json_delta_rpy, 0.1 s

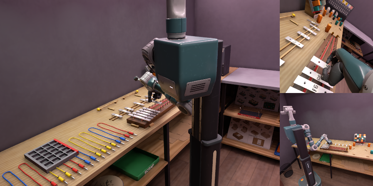R -85 -541 96, 7 -11 -99, -88 -48 -1, 9, tips 18 30 107, 18 62 109, 6 45 63, -10 43 56, -22 42 51. Base. Camera 498 742 670, -34 -88 -34, -92 38 -6

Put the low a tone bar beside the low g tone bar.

{"arm": {"position": {"x": -1.0, "y": -0.4, "z": -0.3}, "grip": 0.00}}
